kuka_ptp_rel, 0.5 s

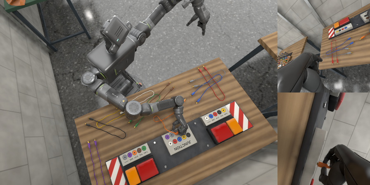R joints 98 -3 -107 58 -156 98 -144, 682 -102 892, 16 -92 -36, 99 13 11, 1, tips 16 35 106, 19 57 108, 6 45 63, -10 43 56, -22 42 51. L joints 21 98 40 105 100 -102 20, 355 452 1137, 0 0 -100, -100 0 0, 72, tips 15 12 123, 15 -106 124, 6 -44 75, -10 -40 66, -21 -39 59. Torso joints 182. Base. Camera 517 -243 1781, -23 21 -95, 75 66 -4

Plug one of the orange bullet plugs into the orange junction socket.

R: PTP_REL {A1 -1.27, A2 0.29, A3 -1.25, A4 0.89, A5 -2.76, A6 0.40, A7 5.54}
R: GRIP(0.0)
L: PTP_REL {A1 -0.11, A2 0.14, A3 -0.04, A4 -0.08, A5 0.06, A6 0.15, A7 -0.01}
